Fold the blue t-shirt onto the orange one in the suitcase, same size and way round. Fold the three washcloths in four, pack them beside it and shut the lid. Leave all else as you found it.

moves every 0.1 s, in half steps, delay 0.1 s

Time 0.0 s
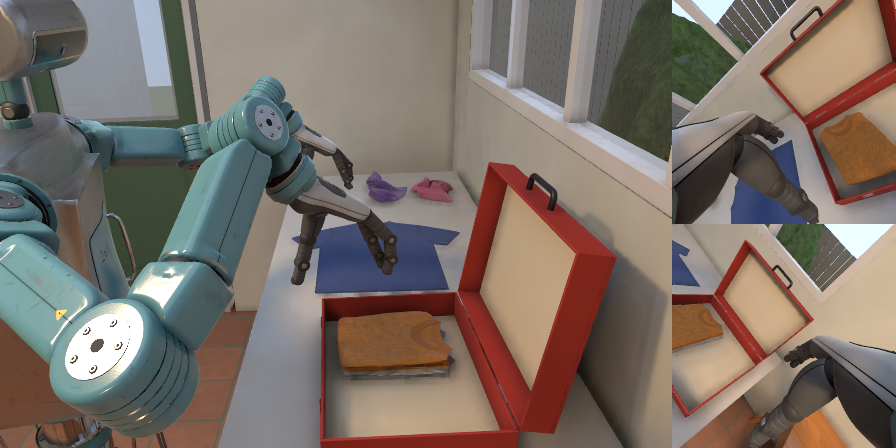C522 R498583415500600500596500527096t515488623i521606624m504606625e453571348 L488594534500600500404500473096t515512623i521394624m504394625e413579568

hold
B500502500
B501506499
B502512497
B503519495
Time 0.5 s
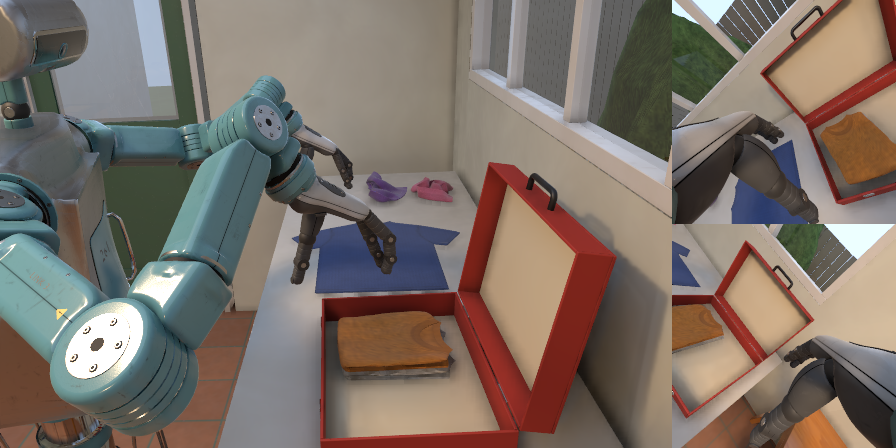C522 R497583416500600500596500527096t515488623i521606624m504606625e452571350 L488594535500600500404500473096t515512623i521394624m504394625e414579571

B504525494
B505531494
B506536492
B507541491
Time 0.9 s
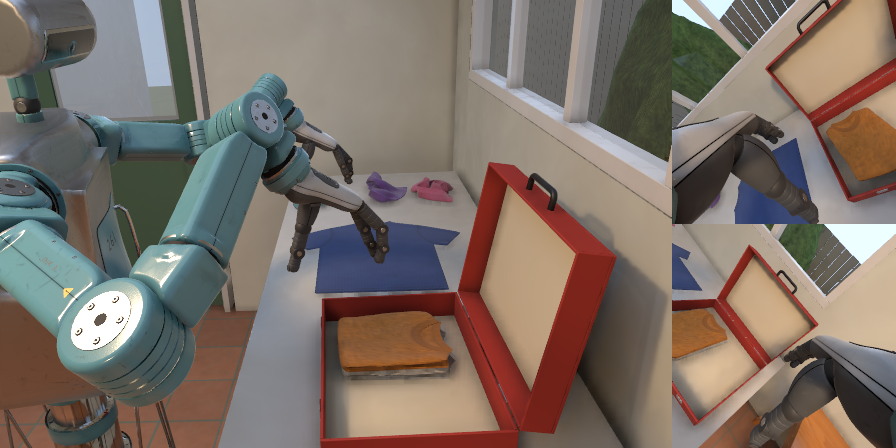C522 R495583427500600500597500525096t515488623i521606624m504606625e449571361 L488594546500600500403500475096t515512623i521394624m504394625e415579583

B508546490
B509551489
B509555487
B510559487
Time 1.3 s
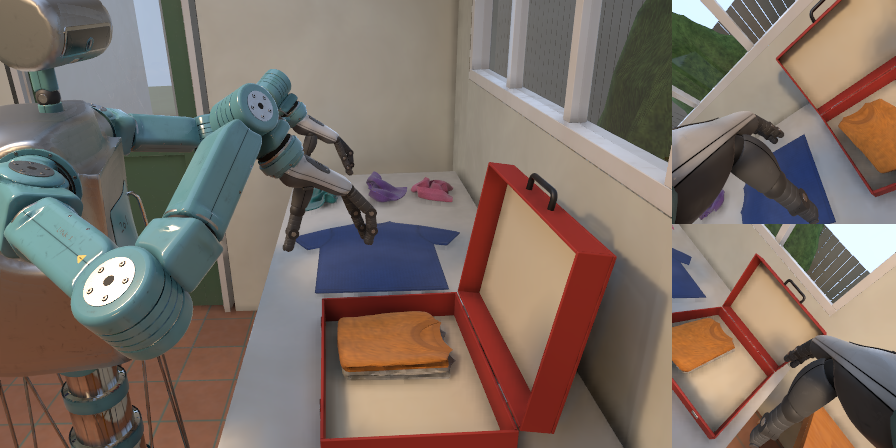C522 R492583445500600500598500521096t515488623i521606624m504606625e443571381 L489594564500600500402500479096t515512623i521394624m504394625e417579604

B510562486
B511565486
B512567485
B512569484
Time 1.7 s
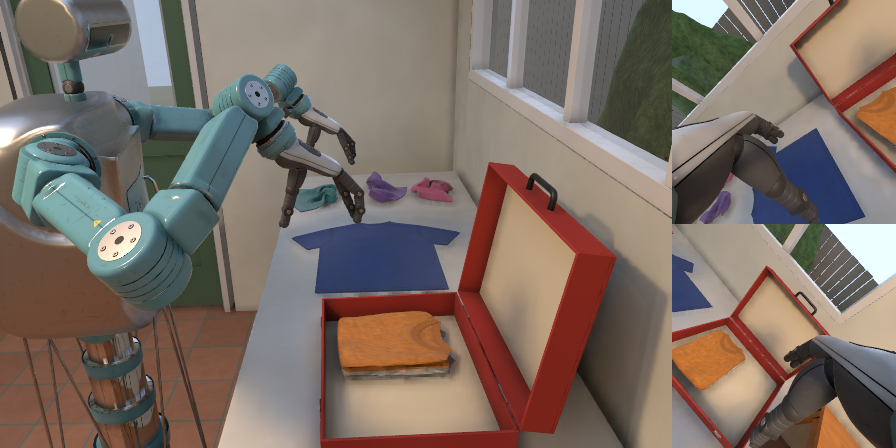C522 R489583468500600500599500517096t515488623i521606624m504606625e437571407 L491594588500600500401500483096t515512623i521394624m504394625e421579630

B512570484
B512571484
B512571484
B512571484
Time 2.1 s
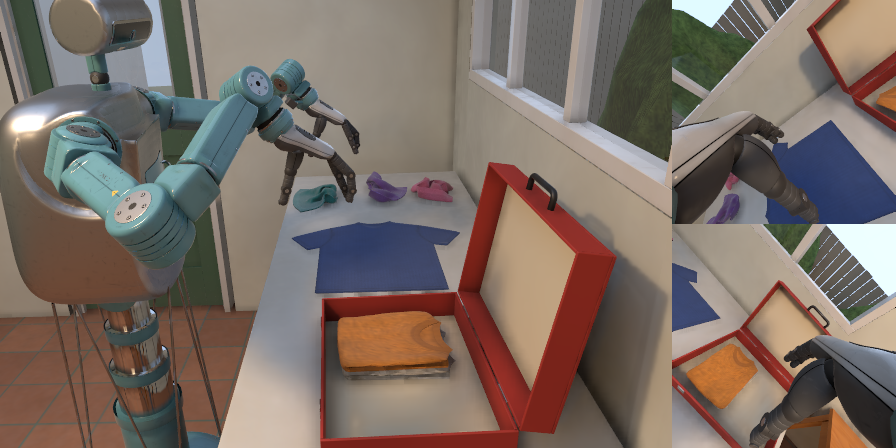C522 R486583494500600500599500512096t515488623i521606624m504606625e432571435 L495594613500600500401500488096t515512623i521394624m504394625e426579659

B512570485
B512569485
B511567485
B511564486
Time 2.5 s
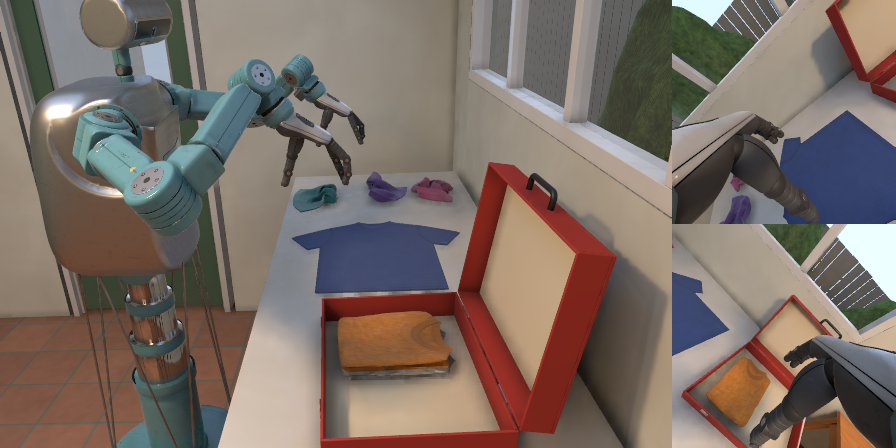C522 R485583517500600500600500508096t515488623i521606624m504606625e429571456 L499594635500600500400500492096t515512623i521394624m504394625e431579680

B510561487
B510558487
B509554488
B508549489
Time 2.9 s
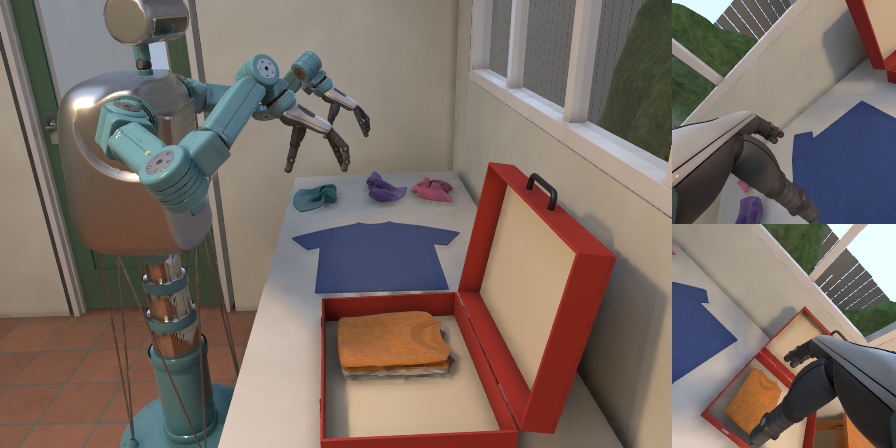C522 R485583541500600500600500504096t515488623i521606624m504606625e426571487 L504594659500600500400500496096t515512623i521394624m504394625e440579710

B508545490
B507540491
B506535492
B504529493
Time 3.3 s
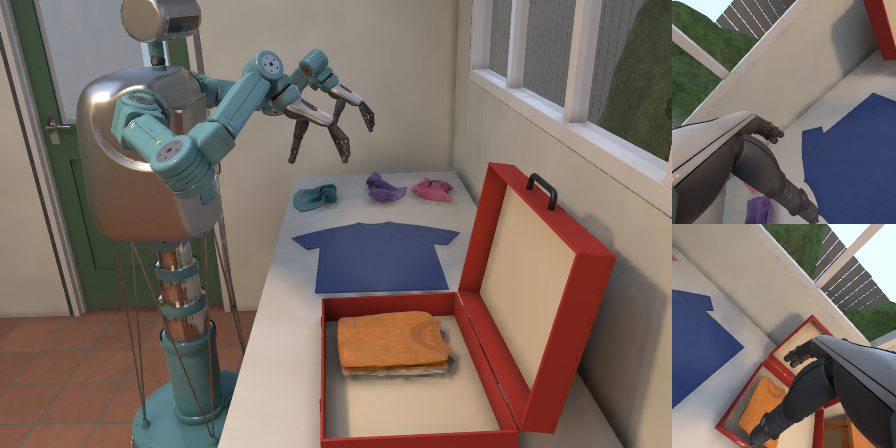C522 R486583555500600500600500501096t515488623i521606624m504606625e425571500 L508594672500600500400500499096t515512623i521394624m504394625e444579723

B503523495
B503517496
B502511498
hold
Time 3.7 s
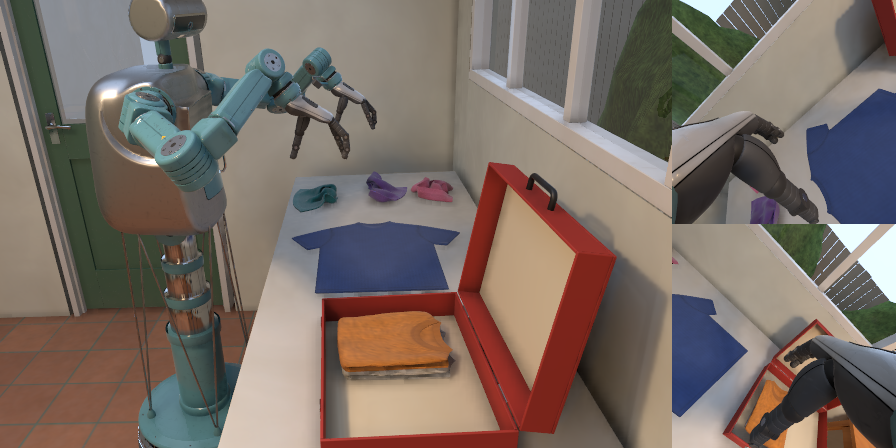C522 R486583563500600500600500500096t515488623i521606624m504606625e425571511 L510594680500600500400500500096t515512623i521394624m504394625e447579734

hold
hold
hold
hold
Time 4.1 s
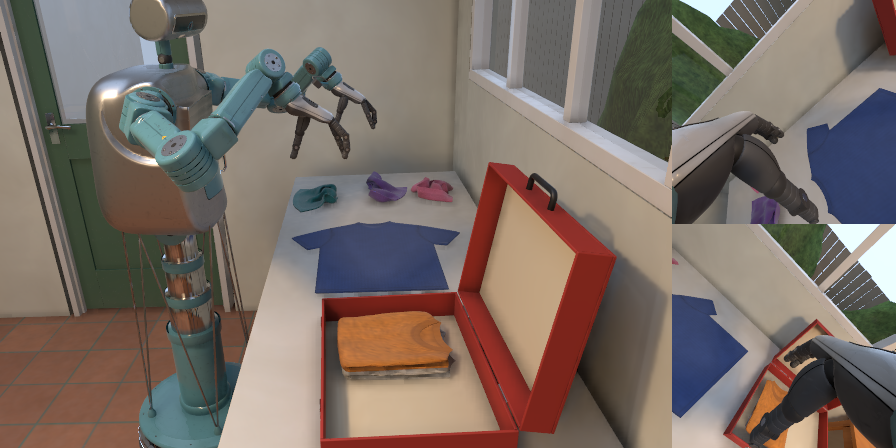C522 R486583562500600500600500500096t515488623i521606624m504606625e425571511 L509594680500600500400500500096t515512623i521394624m504394625e447579734

hold
hold
hold
R500506500 L500506500e502510496
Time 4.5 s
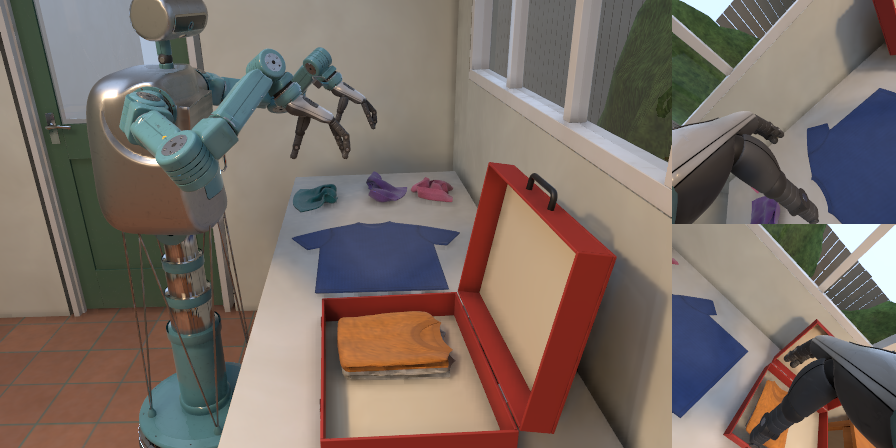C522 R486583563500600500600500500096t515488623i521606624m504606625e425571511 L510594680500600500400500500096t515512623i521394624m504394625e447579734

R501518502e500512497 L501518502e503530495
R503532500e502526496 L500532500e506548492
R503542500e505538496 L502544499e508560491
R500552500e502544496 L502554499e506566492
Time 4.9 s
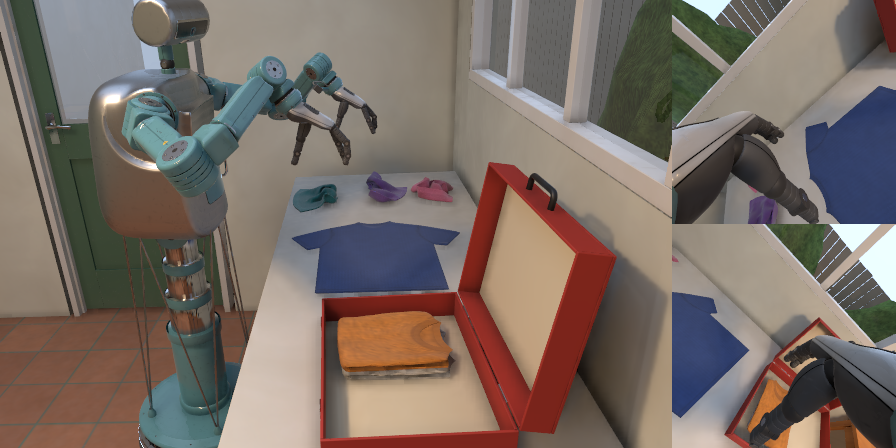C522 R487590563500600500600500499096t515488623i521606624m504606625e425576510 L510601680500600500400500500096t515512623i521394624m504394625e448588732

R500554500e500544494 L501556502e505566493
R500548500e502542496 L501548502e506558495
R500544500e505540496 L500542500e509552495
R500542500e506540498 L500542500501500502500e510552497
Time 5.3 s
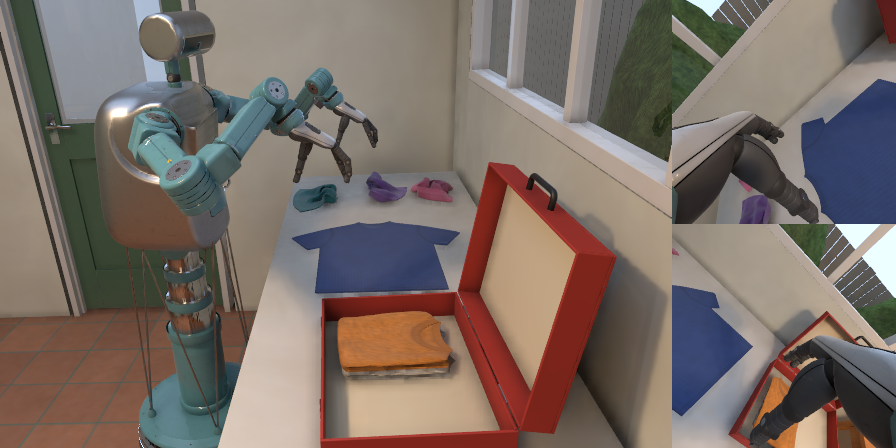C522 R487600563500600500600500500096t515488623i521606624m504606625e425585509 L510611680500600500400500500096t515512623i521394624m504394625e449600731

R500544500e507542496 L500544500e510554497
R502544499501500502500e507542496 L502544499e510556497
R500544500e507542496 L500544500e510556497
R500542500e507542496 L500544500e510556497
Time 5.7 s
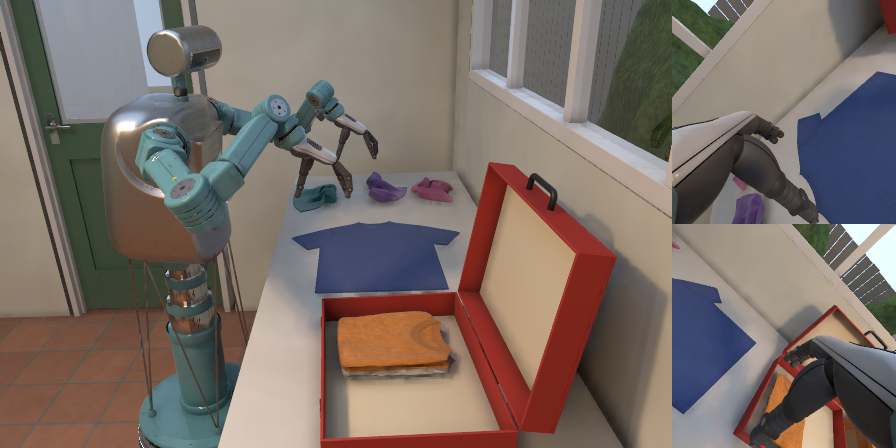C522 R487610563499600500600501500096t515488623i521606624m504606625e426594508 L510621680499600500400499500096t515512623i521394624m504394625e452612731

R500542500e507544496 L500542500e510556497
R500542500e507544496 L500540500e512556495
R498540501e507542496 L499538498e512554495
R497532500e510538497 L497532500e513550494
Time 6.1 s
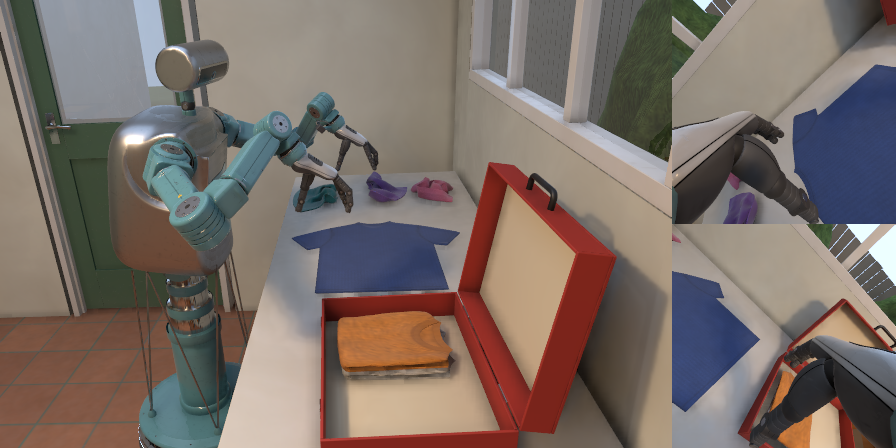C522 R487618563499600500600501500096t515488623i521606624m504606625e427601507 L510629680499600500400499501096t515512623i521394624m504394625e453621730

R497518500499500498500e510528499 L497520500499500498500e513540491
L500506500e509522492
L500498500e503506495
hold
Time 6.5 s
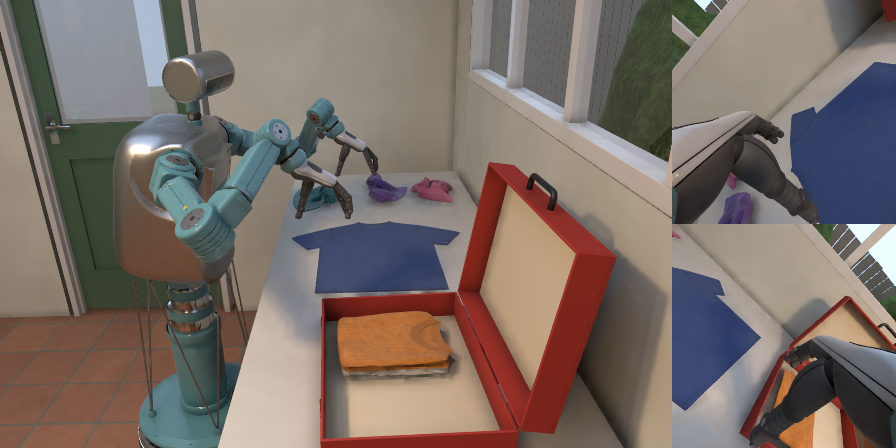C522 R486621563500600500600500500096t515488623i521606624m504606625e429607507 L510631680500600500400500500096t515512623i521394624m504394625e456629728

hold
hold
hold
B503503499
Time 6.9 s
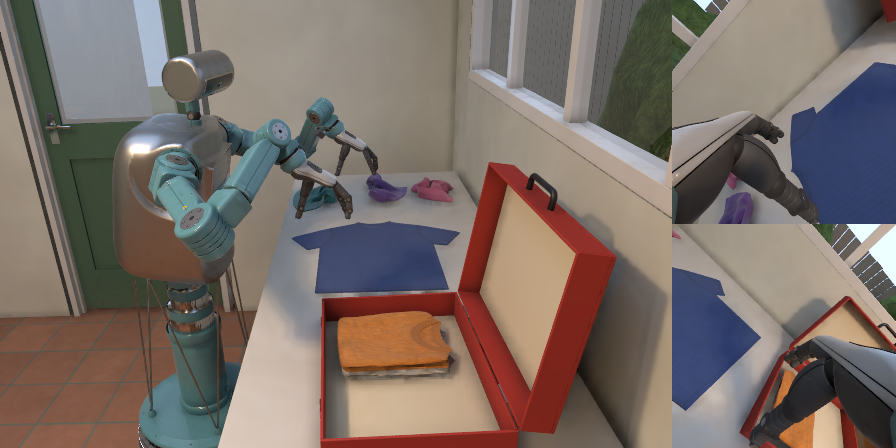C522 R486621563500600500600500500096t515488623i521606624m504606625e429607507 L510632680500600500400500500096t515512623i521394624m504394625e456629728

B511511496
B522522492
B532532488
B538538486
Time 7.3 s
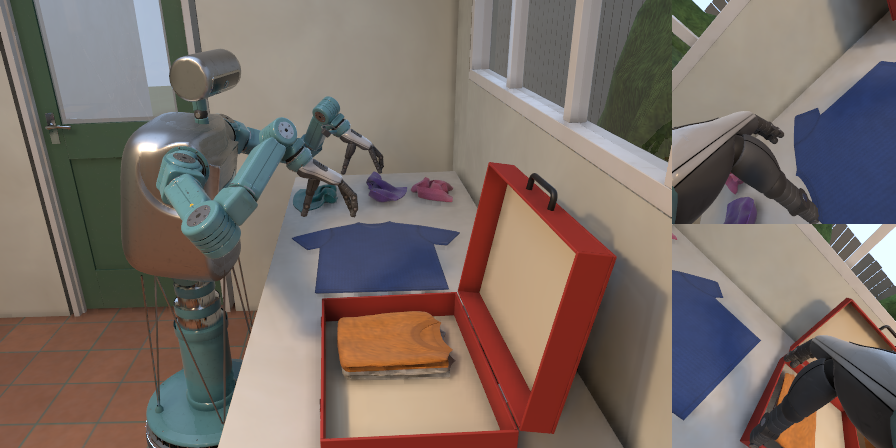C522 R493621569500600500600500497096t515488623i521606624m504606625e435607514 L519632685500600500400500503096t515512623i521394624m504394625e467629735

L501502502 B540539485
B538537486
B533532488
R499500498 B524524491
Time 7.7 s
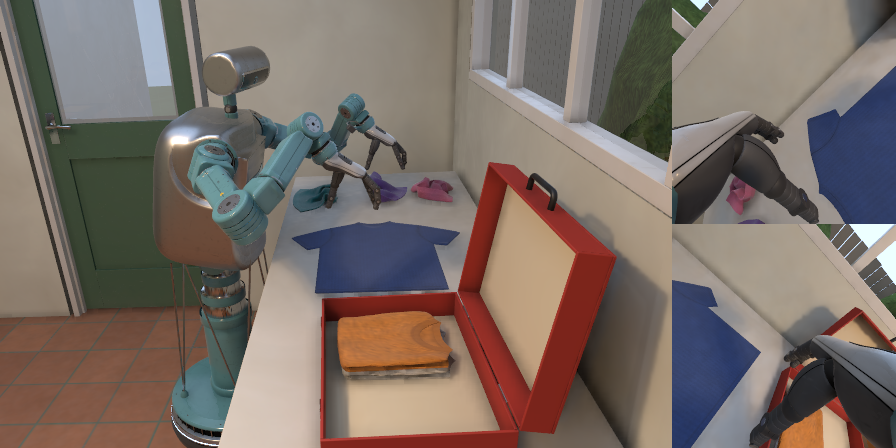C522 R506621579500600500600500494096t515488623i521606624m504606625e444607525 L536632694500600500400500506096t515512623i521394624m504394625e483629744

B513514494
hold
hold
hold
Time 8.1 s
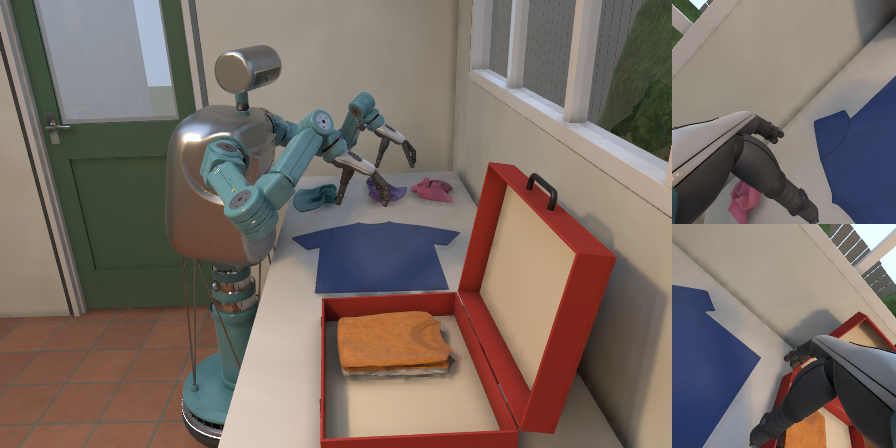C522 R510621582500600500600500492096t515488623i521606624m504606625e449607531 L542632697500600500400500508096t515512623i521394624m504394625e492629749

hold
hold
hold
hold
R511508501t500502500i500499500m500499500 L508506491t500498500i500501500m500501500e503492503
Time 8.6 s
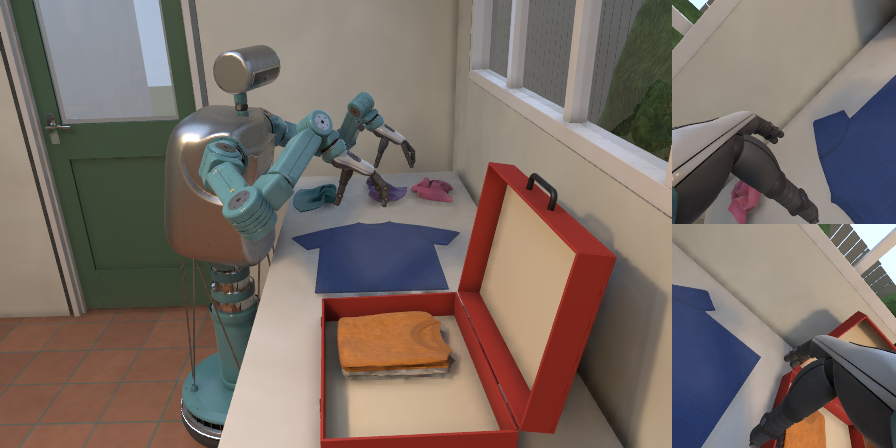C522 R510621582500600500600500492096t515488623i521606624m504606625e448607531 L542632697500600500400500508096t515512623i521394624m504394625e492629749

R524518503t500508502i500495501m500497500 L516514481t500492502i500505501m500503500e505486503
R531524505500498500500t500503501i500497501m500496500 L520520477500498500500t500497501i500503501m500504500e508482501
R532524504t500503501i500496501m500498500 L520520475t500496501i500504501m500502500e509484498
R534526505 L522522473500498500500t500499500i500502500e508492488
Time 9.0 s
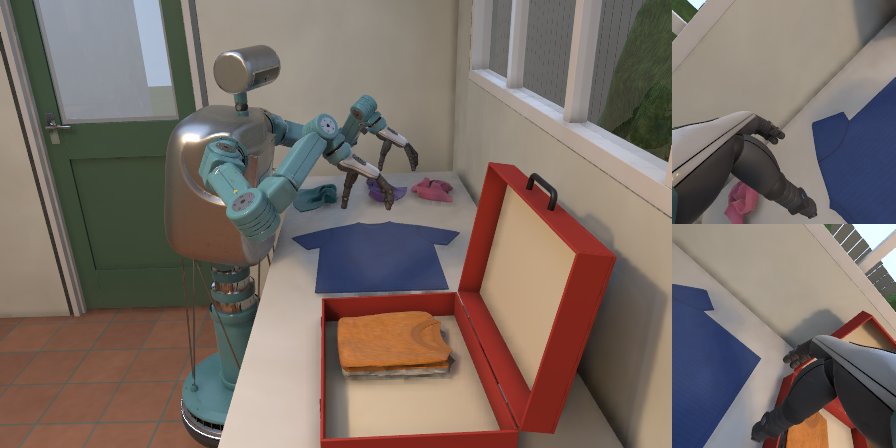C522 R515624583500600500600500493095t515492624i521602625m504603625e451610532 L545635693500600500400500507095t515507624i521398625m504397625e493626749

R535530504500498500500t500508501i500494501m500498500 L525524471t500492501i500506501m500502500
R538532504t500501500i500499500 L528526471500498500500t500499500i500501500
R541534505t500503499i500497499m500495500 L529528473t500497500i500504500m500508500
R541536505t500501499i500498499m500495500 L530528474499498498500t500498499m500505500
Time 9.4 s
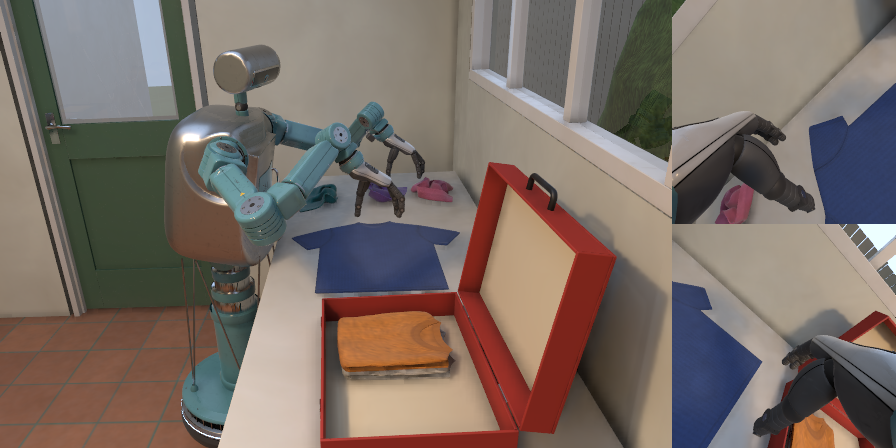C522 R522631583500600500600500494088t515497625i521598626m504601625e455613535 L550640687500600500400500506088t515503625i521402626m504399625e495627744

R541538505500498500500t500503500i500497500m500493500 L530532474t500495499i500505499m500507500
R541538505t500505500i500495500 L533532474500498500500m500505500
R542540506500498497500t500505500i500495500m500495500 L533532474500498500500t500495500i500504500m500507500
R544542505500498497500i500496500m500495500 L535532476t500494500i500506500
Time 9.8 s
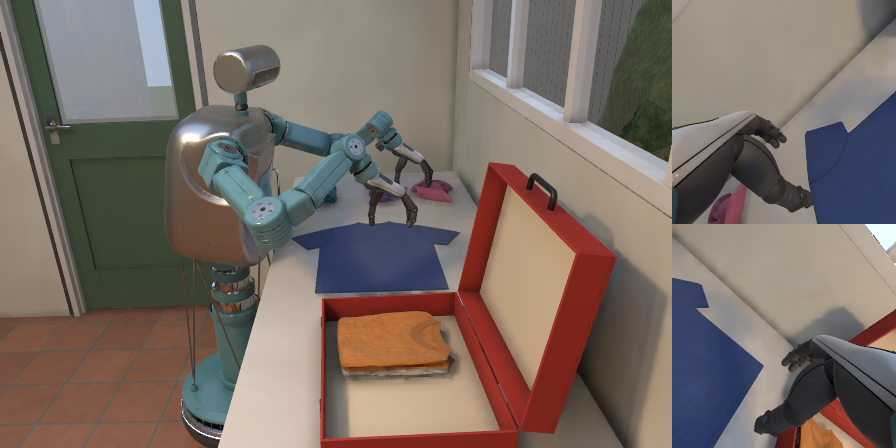C522 R531639584499600500600501495077t515501625i521592626m504594625e459617538 L557646682499600500400499505076t516498624i521408625m504407625e497628738

R542544503t500504500i500495500m500493500 L534534479499498498500t500494500i500506500m500507500
R542544503500498500500t500504500i500495500m500495500 L536536480t500495500i500505500
R539546503500496500500t500507500i500495500m500495500 L535536483500496500500t500495500i500506500m500507500
R539544503t500504500i500495500m500495500 L536534487t500495500i500506500
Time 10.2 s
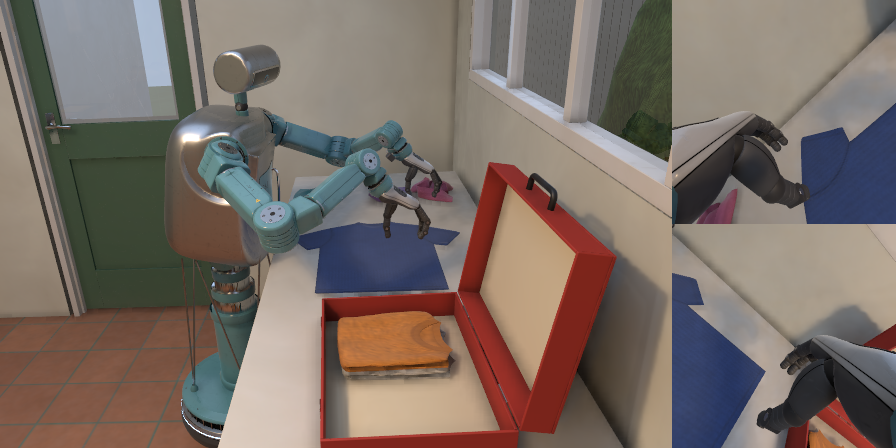C522 R540648585500600500600500497066t515506625i521586625m504587625e462621542 L565654677499600500400499503063t516492624i521414625m504415625e497629732

R538544502t500506500i500495500m500493500 L536534487t500493500i500505500m500505500
R538542502499498498500i500495500m500495500 L535534489500498497500t500496500i500505500m500505500
R537544500t500506500i500495500m500495500 L533534493t500496500i500505500m500505500
R534542500500498500500t500504500i500495500m500495500 L533532496t500496500i500505500m500505500
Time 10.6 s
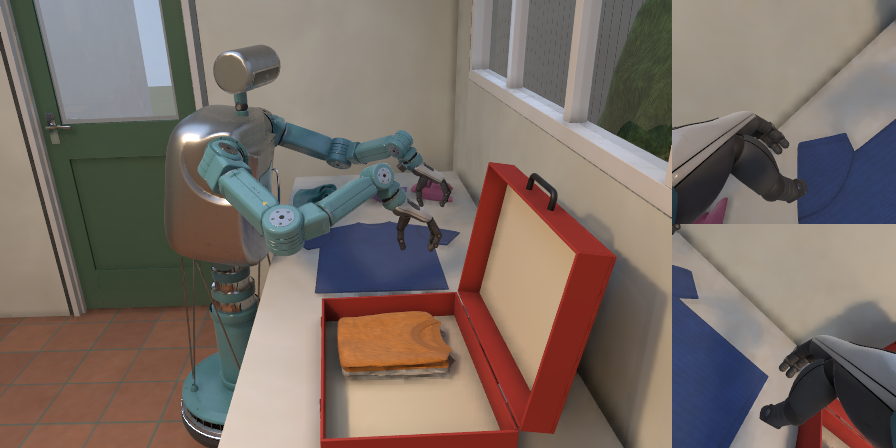C522 R548657586500600500600500498053t515512625i521580625m504581625e465624546 L572661675500600500400500501050t516486624i521421625m504421625e498629726

R533540501t500504500i500495500m500495500 L533532498i500505500m500505500
R531538500t500504500i500495500m500495500 L531530497t500496500i500504500m500505500
R528538499t500504500i500495500m500495500 L530530495t500496500i500504500m500504500
R524536500t500504500i500496500m500496500 L529528497500500500500t500496500
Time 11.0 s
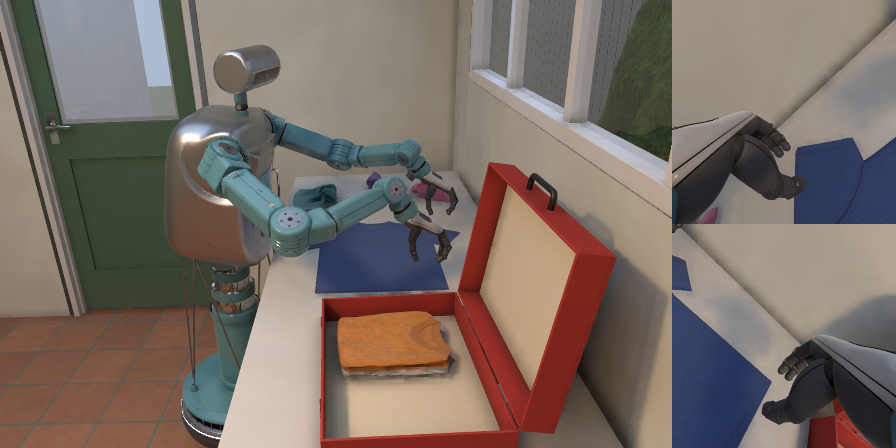C522 R554665586499600500600501499044t515516625i521575625m504575625e468627549 L578667674500600500400500501041t516482624i521427625m504426625e499629722

R523534499t500504500i500496500m500496500 L524526498t500496500i500502500m500502500
R521532500t500504500 L523524499i500502500
R518528500t500506499i500495499m500498499 L521520500t500489498i500508499m500505499
R510516499t501513497i500491498m500495499 L513512500t500499500i500501500m500501500
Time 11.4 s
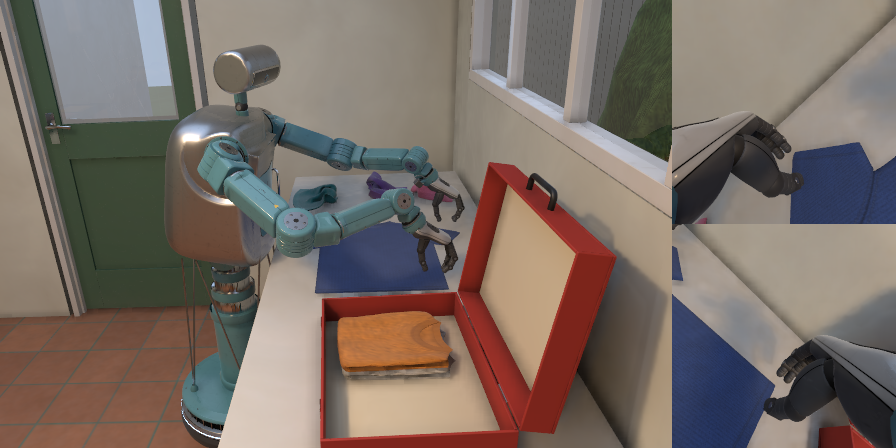C522 R559672585499600500600501499034t515521625i521570625m504570625e470629553 L584673674500600500400500501033t516478624i521430625m504429625e499627716

Rt500501500i500499500m500499500 Lt500492498i500505499m500503499
R500500500i500504501m500501501 Lt499504501i500496501m500498501
hold
hold
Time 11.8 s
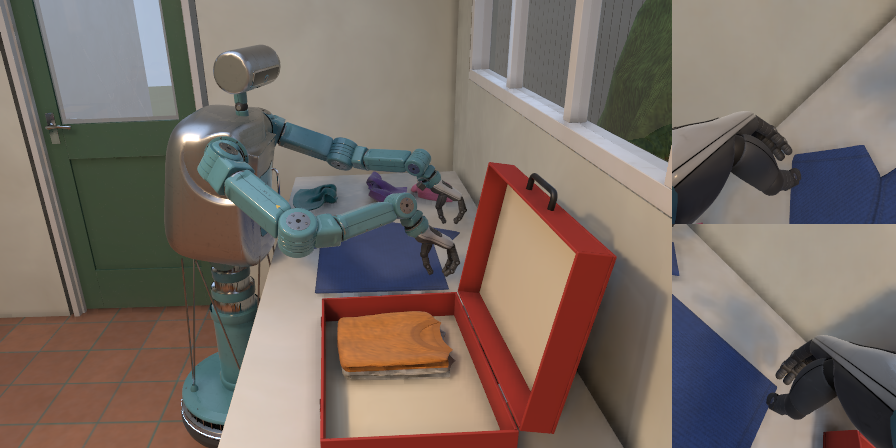C522 R561674585500600500600500499028t515525624i521568625m504569625e471629554 L585674673500600500400500501026t515473624i521432625m504431625e500626714

R500506500 L503508500m500499500
R503514500 L503514500t500501500
R506522500 L503520497
R506524500 L504524499
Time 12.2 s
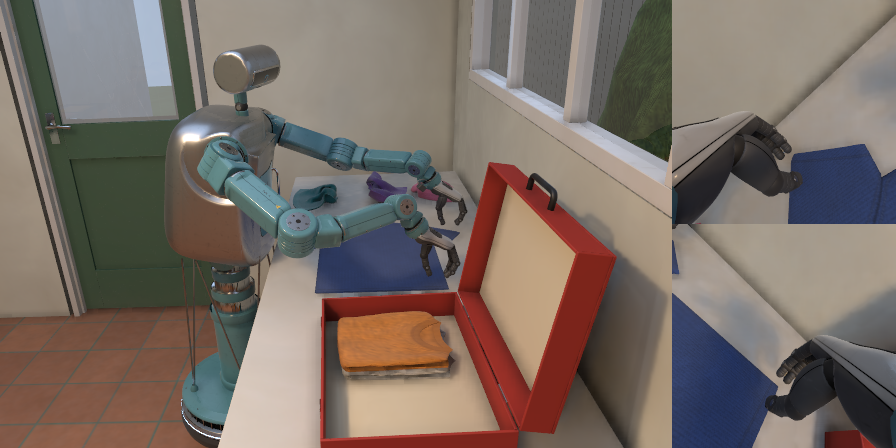C522 R561676585500600500600500499031t515524624i521570625m504569626e471630554 L586676674500600500400500501031t515476624i521430626m504430626e499626713

R504524502 L504526499
R504524499 L504524499
R504522499 L504522499
R504518499 L504518499
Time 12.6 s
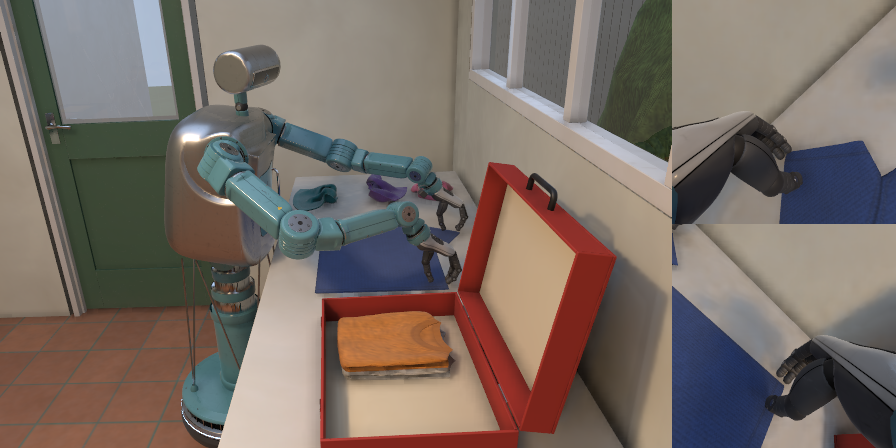C522 R562681585499600500600501499031t515524624i521570625m504569626e471632556 L587681673500600500400500501032t515476624i521430626m504430625e499626709

R503510500
R500504500
hold
L501502502
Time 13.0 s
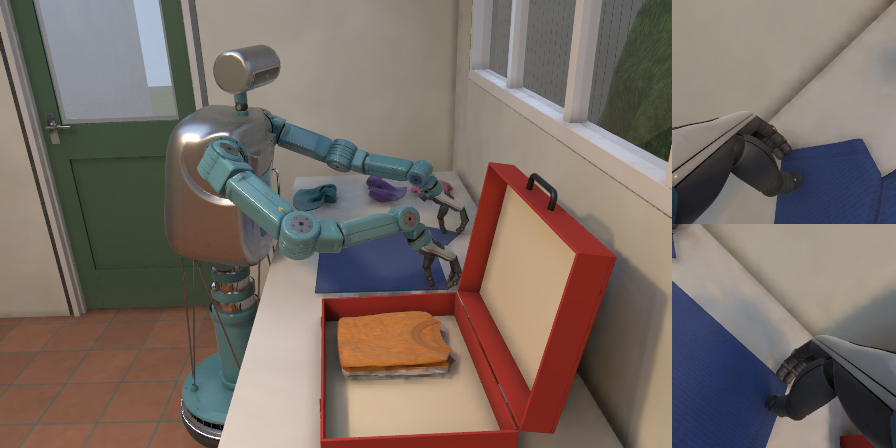C522 R563683585500600500600500499031t515524624i521570625m504569626e471632557 L587683673500600500400500501032t515476624i521430626m504430625e499625708

hold
L500500500
R500502500 L500502500
R500504500 L500506500
R500506500t499499500
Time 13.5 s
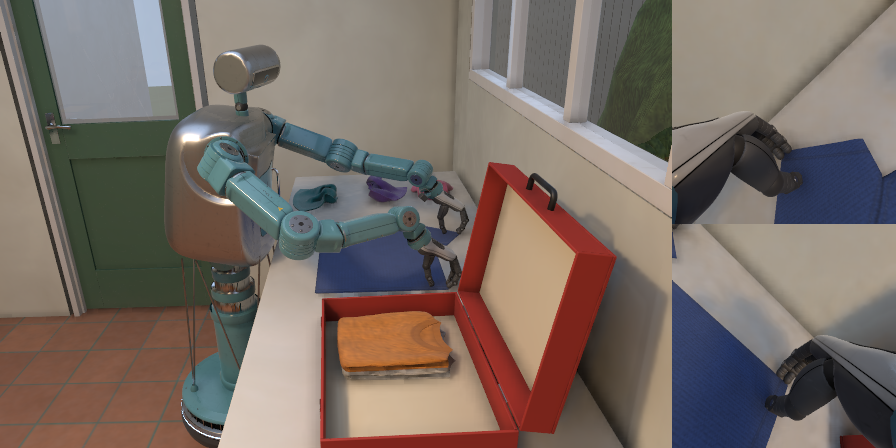C522 R563683585500600500600500499031t515524624i521570625m504569626e471632557 L587683673500600500400500501031t515476624i521430626m504430625e499625707

Li501500500
Rm500501500
Lt501500500
hold
Li500499500
L500506500
R500508500
Rm499501500 L499508498
R500510500 L499510498
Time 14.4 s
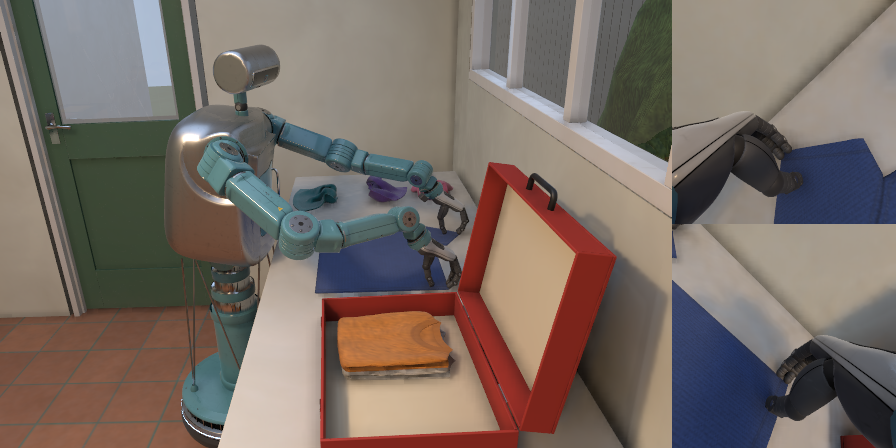C522 R563683586500600500600500499031t515524624i521570625m504570625e472632557 L587683673500600500400500501031t515477624i521431625m504430625e499625707

Rt500499501 Li500498500
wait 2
Rt501499500 Lm499500500
Rm501500500
R499508498t501502500i500499500 L498508501
R496506498t501509499i500494499m501498500 L496506501t501489498i500506499m500504499
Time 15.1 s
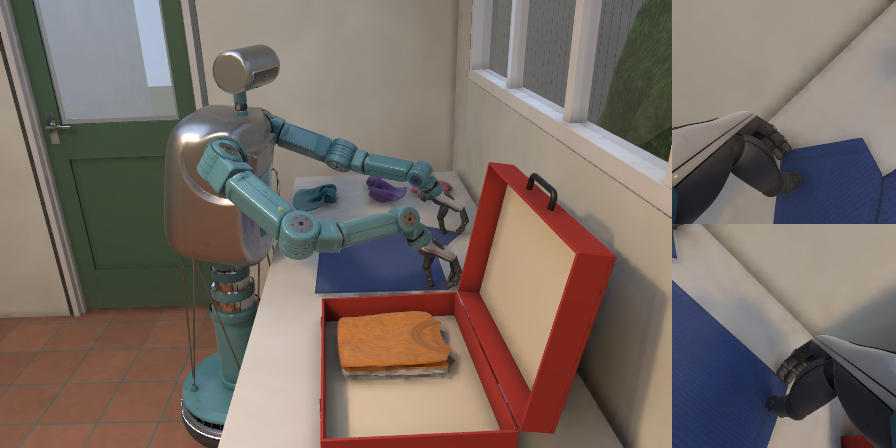C522 R563683586500600500600500499031t515524624i521570625m504570625e472632557 L587683673500600500400500501031t515476624i521430625m504430625e499625707

R494504500t502521494i500487496m500494498 L493504501t502476493i499514496m501508497
R494504500t503533487i499479493m500489496 L493504501t504464485i499523492m501513495
R494504500t504534483i499478491m500487495 L494502500t504469485i499521492m501512496
R494502500t503523489m500490497 L494500500t503479490m500509498
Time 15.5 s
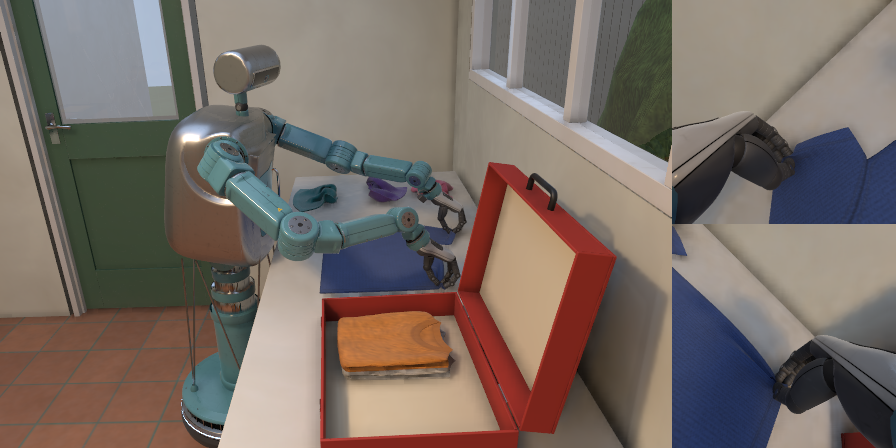C522 R561684586500600500600500499000t516545619i520558622m504560622e471633556 L586684673500600500400500501000t516456619i520442622m505442621e498627710

R493502501t503521489i500482493 L493500501i500517494m500506499
R493502501t504522488i500481492m500495499 L494500500t503478489i500519493m500506499
R493502498t504523487i499479491m500493498 L494502500t503477488i499521492m500507498
R493500498t504523487i499479491 L494502500t503476487i497521491m500508498
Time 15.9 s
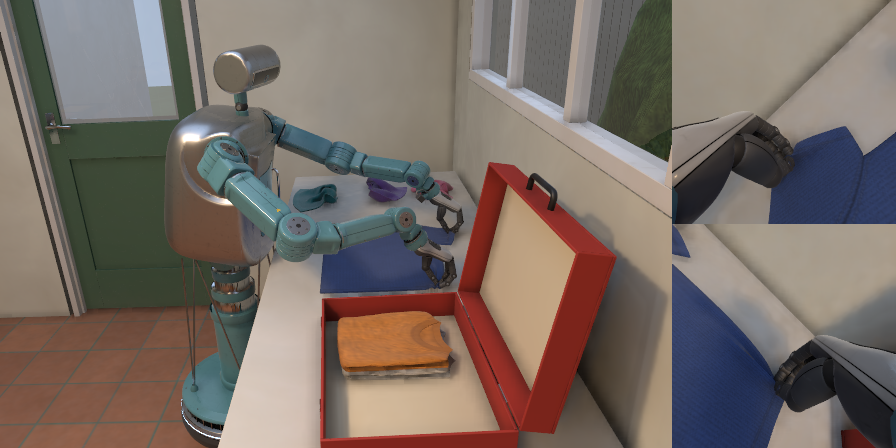C522 R560684586500600500600500499000t516547619i523557623m504557622e470633555 L585684673500600500400500501000t517454620i524443623m504445622e498629711

Rt504523488i496479491m501492498 L494500500m500508497
R498500501t503516492i496489495 Lt503479489i496519492m501507498
Rt504513493 Lt504482492i499518493
R500502500t503511495i498490496m501492497 Lt504484493i501517494m501506498
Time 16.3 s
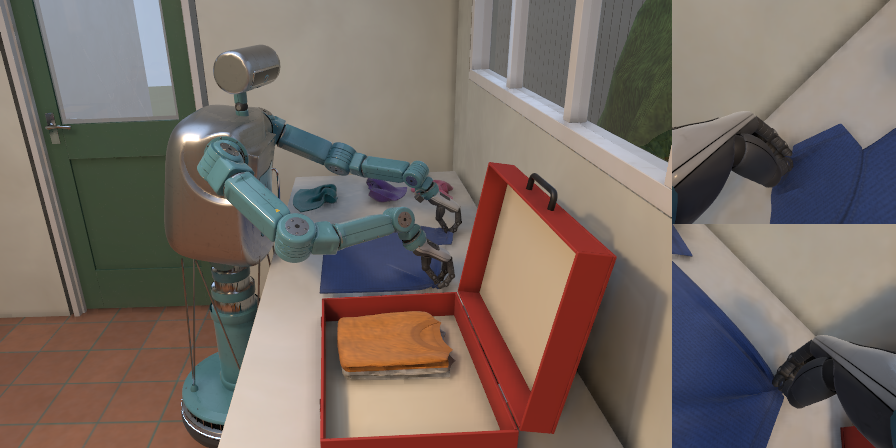C522 R559684586500600500600500499000t515553617i522550622m504558623e469633555 L584684673500600500400500501000t514454620i519442624m504445623e498630712

Rt505517490i498485493m501489496 Lt505475487i501523490m501510496
R500502500t506519489i498484492m501488495 Lt505473485i499525488m500511495
Rt506520488i498483491m501487494 L500502500t504472484i498525488
Lt505471483i498526487m500512494
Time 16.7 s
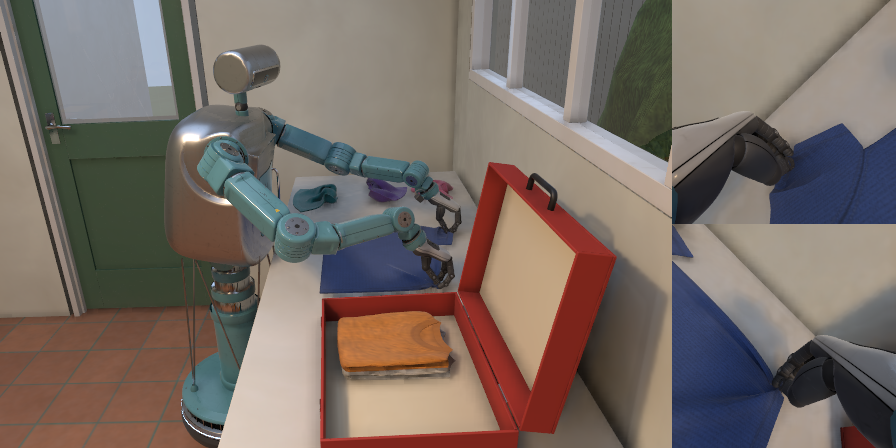C522 R559684586500600500600500499000t514553618i522549622m504558624e469633555 L584684673500600500400500501000t516454621i521442625m503447624e498630712

hold
Lm502510495
Ri498484491 Li497527487
Lt504471483
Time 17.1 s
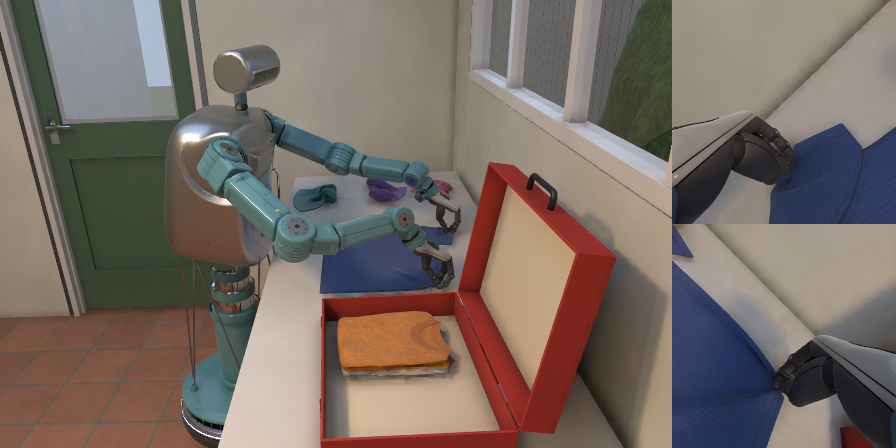C522 R559684586500600500600500499000t514553618i521549622m503558624e469633555 L584684673500600500400500501000t516454621i522442625m504449623e498630713

hold
Lm501510495
Lt504470482
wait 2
R497494500500500497500e493506498 L492486499i496527486
R494488500t506520487e491506492 L483470499500500497500e501506536
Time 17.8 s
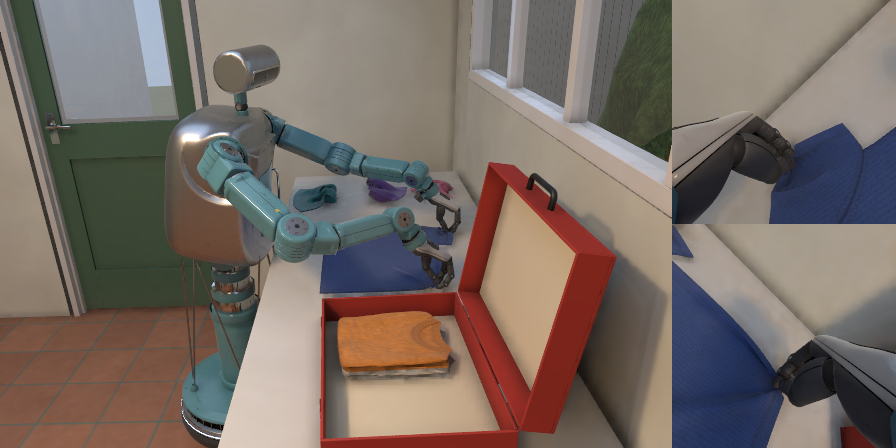C522 R559683586500600500600500499000t514553618i521549622m503558624e469633554 L583683673500600500400500501000t517454621i523443626m505449624e498630714

R492484499500500497500 L477462501
R492484499500500497500 L476464502
R492486499500500494500 L474464501499500498500
R490486501500500494500 L473464499500500497500
